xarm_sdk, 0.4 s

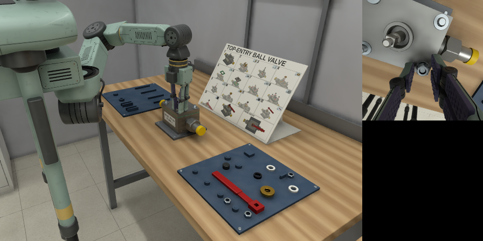R 553 -29 111, 0 0 -100, 34 -94 0, 26. Base. Camera 73 -834 534, 46 76 -46, 85 -52 0
arm.set_servo_cartesian([553.2, -29.1, 110.9, 179.8, 0.0, 20.0])
arm.set_gripper_position(181)
base.move(0.0, 0.0, 0.0)

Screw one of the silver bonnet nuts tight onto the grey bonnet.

arm.set_servo_cartesian([551.8, -27.5, 111.1, 179.8, 0.0, 66.8])
base.move(-0.2, 0.2, 0.0)
